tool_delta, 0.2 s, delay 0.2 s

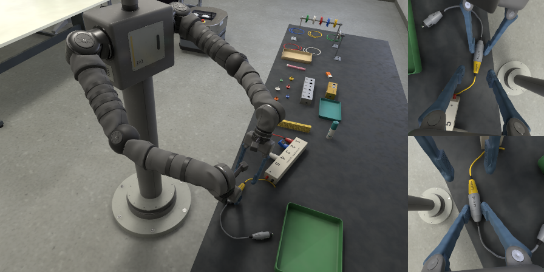R 144 853 615, 29 88 39, 80 1 -61, 27. L 195 797 677, -22 93 -29, -80 0 60, 57. Camera 872, 3 67 74, 100 -5 0

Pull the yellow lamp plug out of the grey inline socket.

R500500500500500500474 L500502535501499500488
